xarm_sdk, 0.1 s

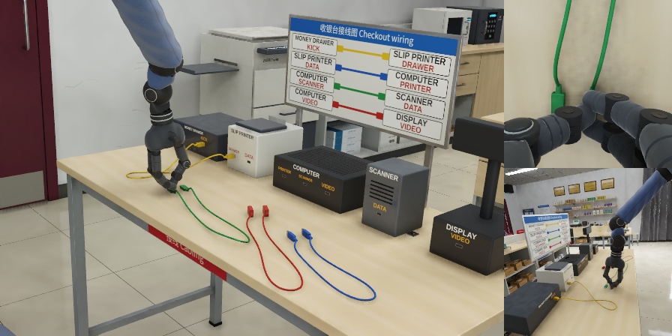R 476 -596 828, 15 -3 -99, -95 28 -16, 0, tips 0 -3 174, 15 3 176, -15 4 176. Base. Camera -626 -1895 1426, 70 64 -31, 68 -73 4
arm.set_servo_cartesian([476.1, -595.8, 828.2, -171.0, 0.8, -106.5])
arm.set_gripper_position(0)
arm.move_thumb(0.0, -3.2, 173.8)
arm.move_index(15.2, 3.5, 176.3)
arm.move_middle(-15.2, 4.0, 176.4)
base.move(0.0, 0.0, 0.0)

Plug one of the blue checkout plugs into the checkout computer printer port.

arm.set_servo_cartesian([477.2, -596.3, 822.5, -177.7, 0.6, -106.6])
arm.move_thumb(0.0, 10.6, 166.8)
arm.move_index(15.2, -7.2, 172.0)
arm.move_middle(-15.2, -6.3, 172.1)
base.move(-0.1, 0.0, 0.0)
